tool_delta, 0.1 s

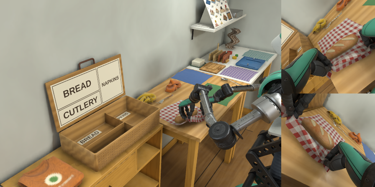R 398 896 1427, -3 100 0, -81 -2 59, 0, tips 15 36 125, 17 51 125, 5 48 126, -13 47 122, -27 49 109. L 272 837 1309, 9 99 -10, 67 -14 -73, 0, tips 13 -40 124, 22 -48 125, 3 -49 126, -12 -47 122, -28 -49 109. Base. Camera 1712, 0 46 89, 100 0 0

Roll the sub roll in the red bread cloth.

R499500503501500500500t503523491i502486494m500493497r500500500l500500500 L500499500t507464480i497520489m502513493l500500500 B500500500
